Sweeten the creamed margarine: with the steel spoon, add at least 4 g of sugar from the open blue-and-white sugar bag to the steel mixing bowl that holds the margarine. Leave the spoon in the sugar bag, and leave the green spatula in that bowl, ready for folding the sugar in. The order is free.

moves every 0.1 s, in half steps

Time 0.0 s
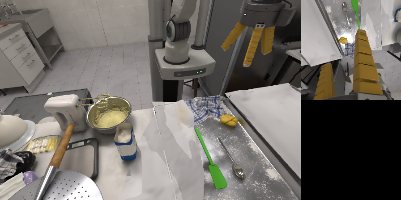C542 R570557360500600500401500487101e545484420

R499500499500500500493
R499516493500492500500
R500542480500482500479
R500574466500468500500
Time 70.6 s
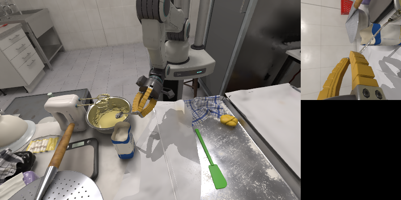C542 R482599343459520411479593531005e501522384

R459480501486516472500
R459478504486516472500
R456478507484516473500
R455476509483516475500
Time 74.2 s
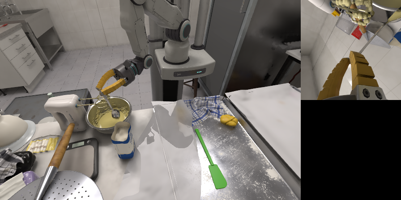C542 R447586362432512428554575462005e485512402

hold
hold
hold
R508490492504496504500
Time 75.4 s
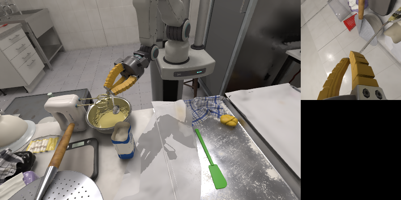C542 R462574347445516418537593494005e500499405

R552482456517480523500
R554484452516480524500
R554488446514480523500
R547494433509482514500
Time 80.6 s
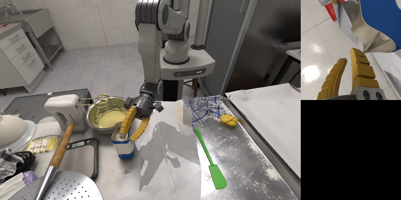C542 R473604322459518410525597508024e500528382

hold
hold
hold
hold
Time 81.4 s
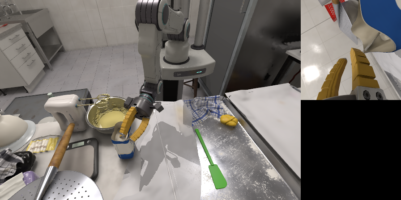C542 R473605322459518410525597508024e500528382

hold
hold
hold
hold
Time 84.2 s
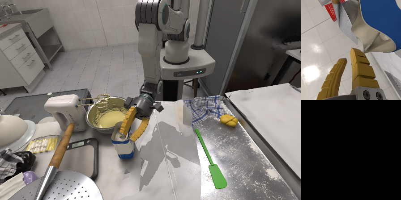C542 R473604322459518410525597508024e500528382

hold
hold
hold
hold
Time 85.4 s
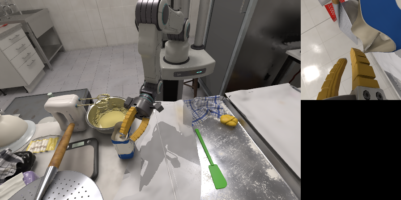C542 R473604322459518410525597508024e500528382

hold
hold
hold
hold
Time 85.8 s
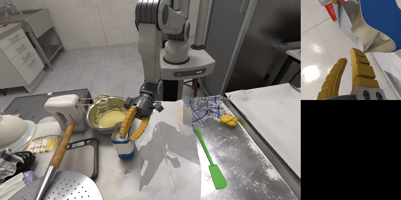C542 R473604322459518410525597508024e500528382

hold
hold
hold
hold
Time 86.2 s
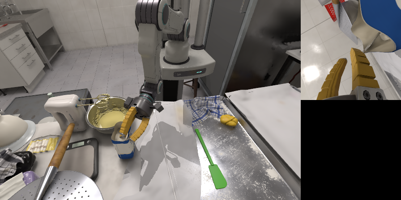C542 R473604322459518410525597508024e500528382

hold
hold
hold
hold
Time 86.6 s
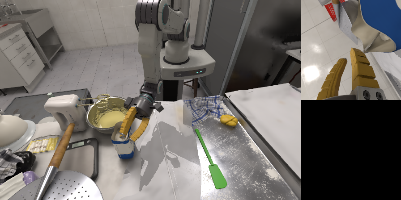C542 R473604322459518410525597508024e500528382

hold
hold
hold
hold
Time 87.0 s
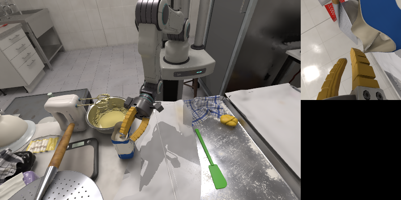C542 R473605322459518410525597508024e500528382

hold
hold
hold
hold
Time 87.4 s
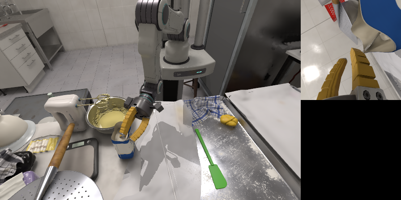C542 R473604322459518410525597508024e500528382

hold
hold
hold
hold
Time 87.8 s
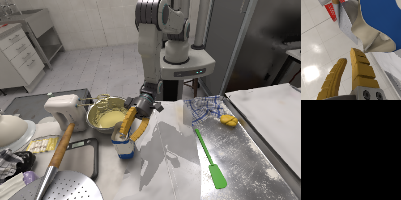C542 R473604322459518410525597508024e500528382

hold
hold
hold
hold
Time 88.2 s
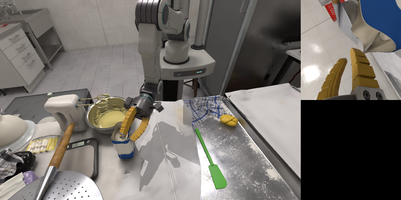C542 R473604322459518410525597508024e500528382

hold
hold
hold
hold
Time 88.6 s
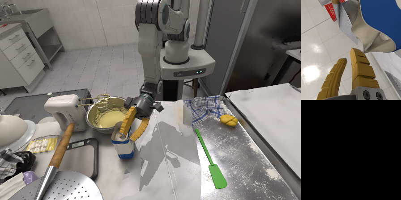C542 R473605322459518410525597508024e500528382

hold
hold
hold
hold
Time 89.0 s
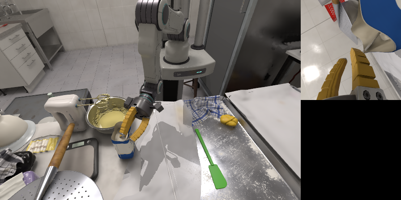C542 R473604322459518410525597508024e500528382

hold
hold
hold
hold
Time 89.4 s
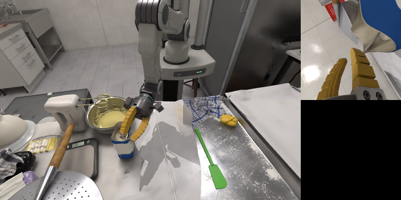C542 R473605322459518410525597508024e500528382

hold
hold
hold
hold
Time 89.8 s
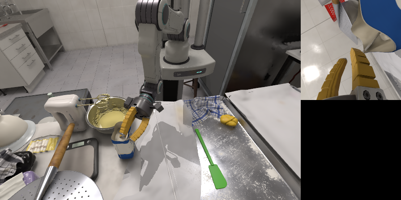C542 R473604322459518410525597508024e500528382

hold
hold
hold
hold
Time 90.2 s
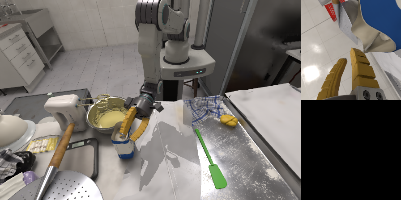C542 R473604322459518410525597508024e500528382

hold
hold
hold
hold
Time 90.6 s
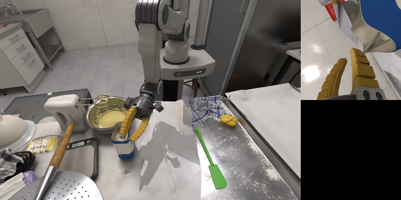C542 R473605322459518410525597508024e500528382

hold
hold
hold
hold
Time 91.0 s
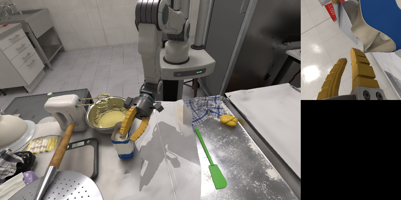C542 R473604322459518410525597508024e500528382

hold
hold
hold
hold
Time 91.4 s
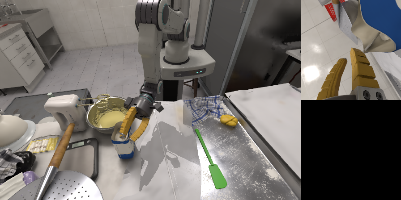C542 R473604322459518410525597508024e500528382

hold
hold
hold
hold
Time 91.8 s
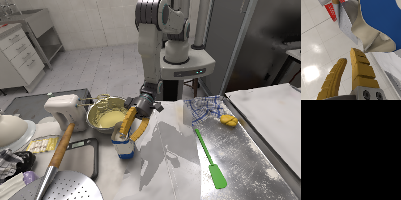C542 R473604322459518410525597508024e500528382

hold
hold
hold
hold
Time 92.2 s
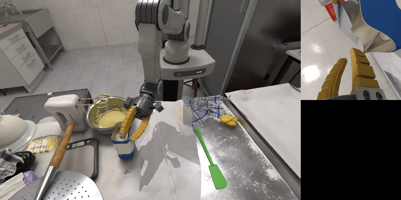C542 R473604322459518410525597508024e500528382

hold
hold
hold
hold
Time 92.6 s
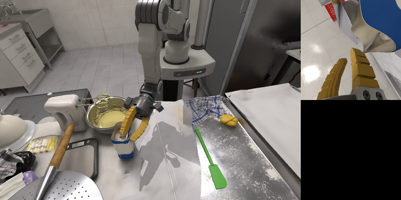C542 R473604322459518410525597508024e500528382

hold
hold
hold
hold
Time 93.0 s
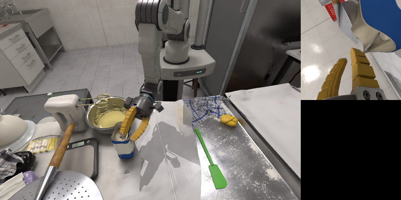C542 R473604322459518410525597508024e500528382

hold
R503498508
R507494516
R510490524
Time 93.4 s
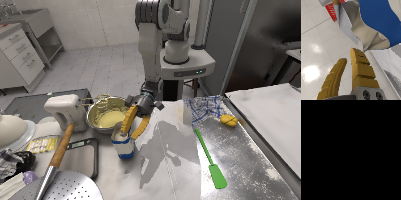C542 R474604324459518410525597508024e500527382

R517484528501498501503
R533472530511494506500
R551458525524488513509
R565454520535480521500
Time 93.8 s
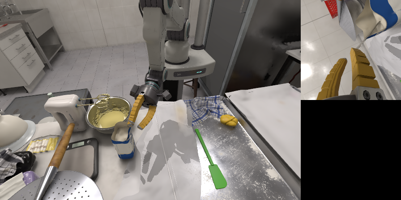C542 R482597330464526411518596521027e504517386

R574460517545472528500
R568482511548468537500
R558504504548462542500
R555518498547458547500
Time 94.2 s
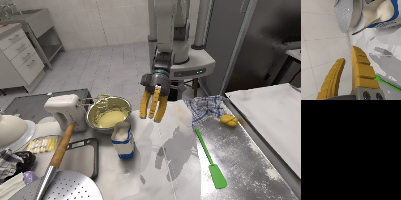C542 R496594332474548416482583553034e514501396

R554518497545454545500
R552516498541452544500
R552516501540450542500
R554518500540448540500
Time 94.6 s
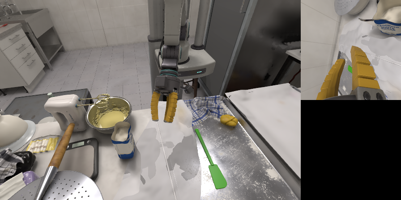C542 R507598332484565426438552559034e520496399

R554516500538446538500
R552516501535444538500
R552518501534440537500
R552520501534438534500
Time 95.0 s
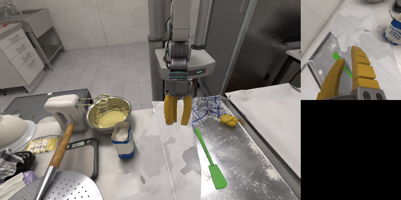C542 R517602333493580440408517534034e525495401

R552524501534438531500
R555532501531436528500
R555540501530434527500
R557548503530434524500
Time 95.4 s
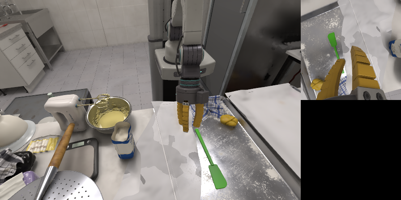C542 R529609333499591459401493488034e530498396

R558552504530434521500
R559554503528432520500
R559554503528430517500
R558554504528430514500
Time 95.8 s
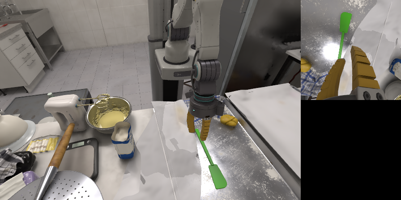C542 R541621334501598480421489439034e536507387

R555554504527432513500
R550560504524436510500
R542564503521446507500
R527558501514464503500
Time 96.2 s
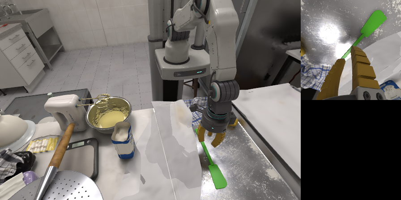C542 R551634334500600498455498411034e543521379

R513546501507482501500
R503534503503492500500
R501522501500496500500
R500510500500498500500
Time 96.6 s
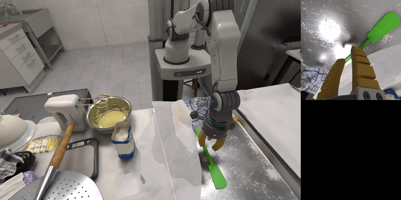C542 R552641335500600500461500408034e545528376

hold
hold
hold
hold
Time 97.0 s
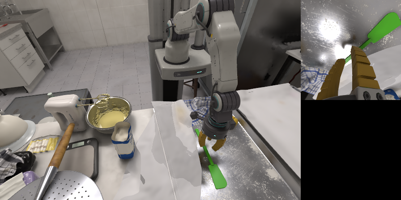C542 R552641334500600500461500408034e545528376

hold
R496500501
hold
hold
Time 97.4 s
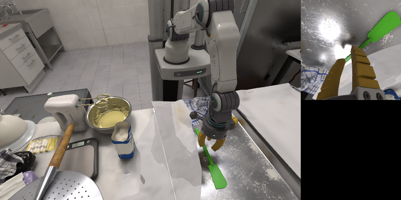C542 R552641335500600500461500408034e545528376

hold
hold
hold
hold
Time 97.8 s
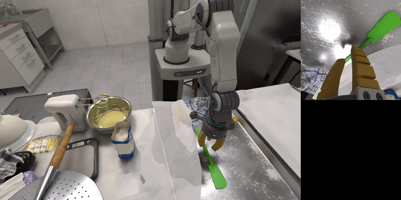C542 R552641335500600500461500408034e545528376

hold
hold
hold
hold
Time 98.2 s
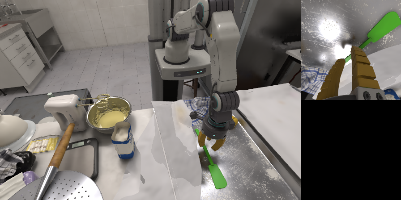C542 R552641335500600500461500408034e545528376

hold
hold
hold
hold
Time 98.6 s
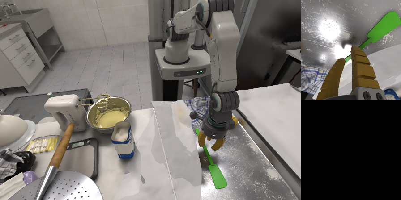C542 R552641335500600500461500408034e545528376

hold
hold
hold
hold
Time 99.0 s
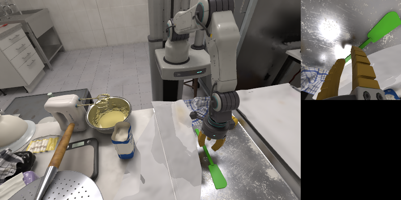C542 R552641335500600500461500408034e545528376

hold
hold
hold
hold
hold
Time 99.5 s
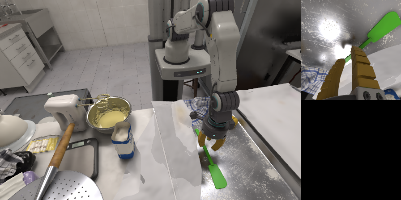C542 R552641335500600500461500408034e545528376

hold
hold
hold
hold
hold
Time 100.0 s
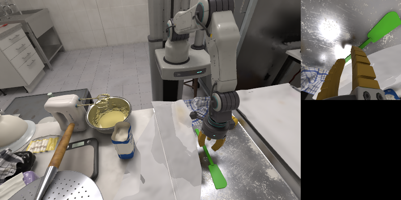C542 R552641335500600500461500408034e545528376

hold
hold
hold
hold
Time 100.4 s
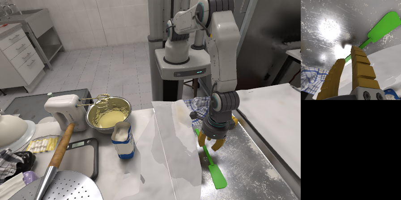C542 R552641335500600500461500408034e545528376

hold
hold
hold
hold
hold
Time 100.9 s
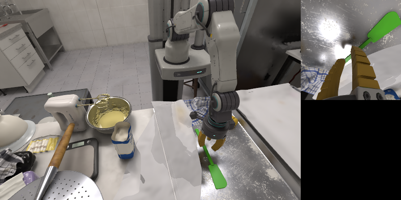C542 R552641335500600500461500408034e545528376

hold
hold
hold
hold
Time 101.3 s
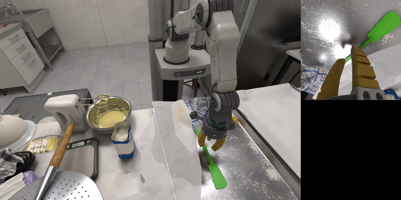C542 R552641335500600500461500408034e545528376

hold
hold
hold
hold
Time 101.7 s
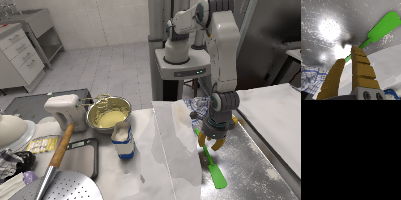C542 R552641335500600500461500408034e545528376

hold
hold
hold
hold
hold
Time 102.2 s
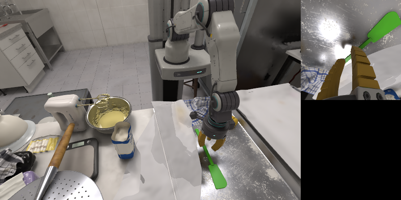C542 R552641335500600500461500408034e545528376

hold
hold
hold
hold
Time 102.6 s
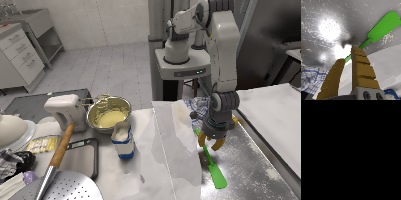C542 R552641335500600500461500408034e545528376

hold
hold
hold
hold
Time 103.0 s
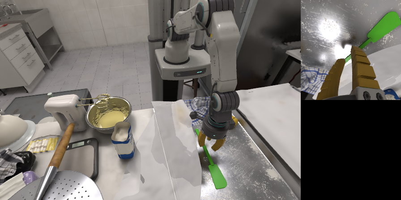C542 R552641335500600500461500408034e545528376

hold
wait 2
R500504500
R500510500
R500518497
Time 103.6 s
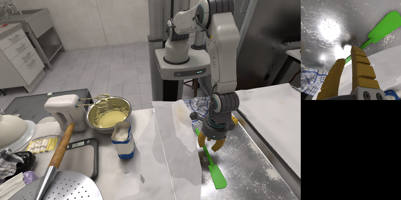C542 R552642335500600500461500408034e545529375

R500522497
R500522497
R500516500
R500512500
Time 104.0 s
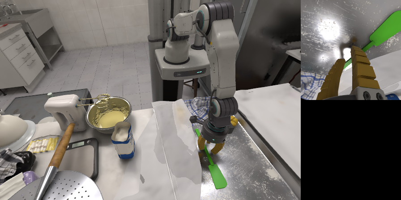C542 R552647334500600500461500408034e546532374

R500508500
R499504499
hold
hold
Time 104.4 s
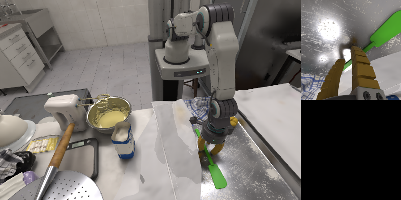C542 R552648334500600500461500408034e546534373

R499498501500500500490
R499500501
hold
hold
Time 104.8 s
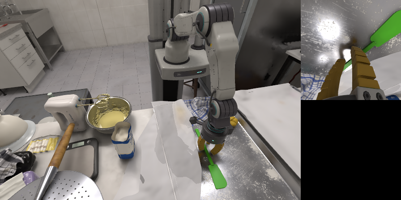C542 R552648334500600500461500408030e546534373

hold
hold
R500500500500500500486
hold
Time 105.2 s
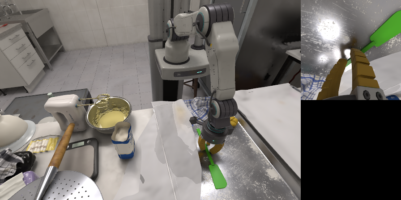C542 R553648334500600500461500408020e546534373

R499502501
R497504500
R497506500
hold
